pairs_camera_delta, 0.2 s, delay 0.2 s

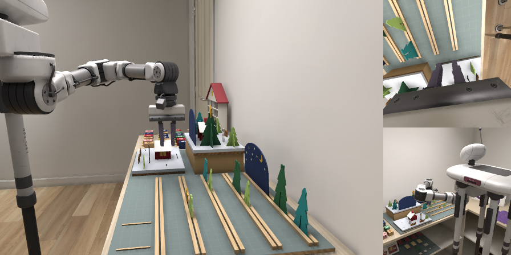R -79 48 861, 1 98 18, -99 3 -13, 24. Base. Camera 334, -1 -98 -17

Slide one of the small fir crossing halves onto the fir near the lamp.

position x=+84 y=+1 z=-66 rotation rx=+0.0 ry=+0.4 rz=+0.0
